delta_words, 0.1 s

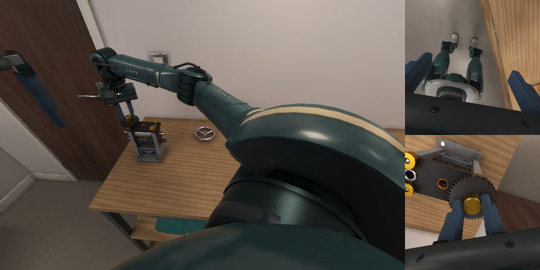R -297 349 511, 0 100 1, -89 0 -45, 26. L -242 126 130, 0 100 0, 58 0 81, 110. Base. Head -54 41. Camera 571, 0 66 75, 100 0 0

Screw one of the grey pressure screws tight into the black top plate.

R right 0 cw 27 close 12 L right 0 B500500500
